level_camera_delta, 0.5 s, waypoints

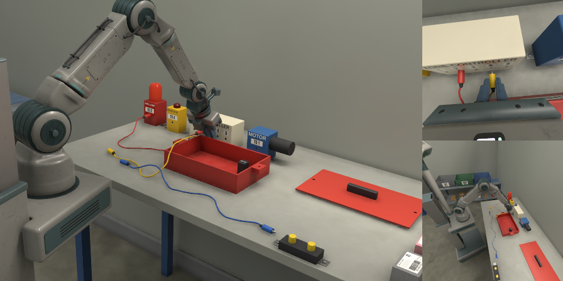R 29 623 1645, 30 87 40, 79 1 -61, 13. Base. Camera 1470, 2 36 93, 100 -5 0

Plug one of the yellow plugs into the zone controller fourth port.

R510500513500500500487 B500500500
